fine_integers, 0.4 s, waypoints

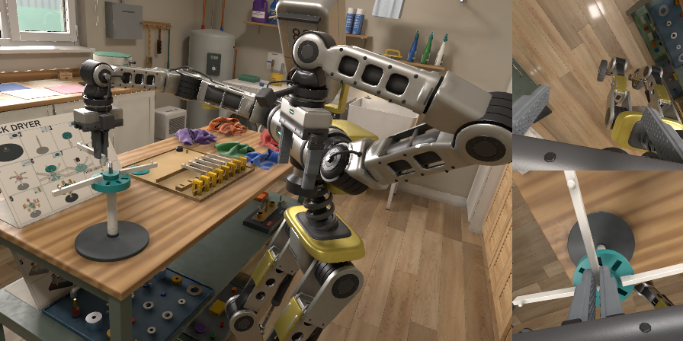R 567 -147 258, 0 0 -100, -80 -60 0, 7. L 199 277 388, 0 0 -100, 0 -100 0, 110. Base. Camera 478 857 631, -31 -88 -37, -95 29 11
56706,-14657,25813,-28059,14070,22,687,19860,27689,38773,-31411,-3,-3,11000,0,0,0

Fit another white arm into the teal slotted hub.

56684,-14780,25389,-28066,14065,12,0,19861,27697,38772,-31417,-3,-2,11000,1,2,1
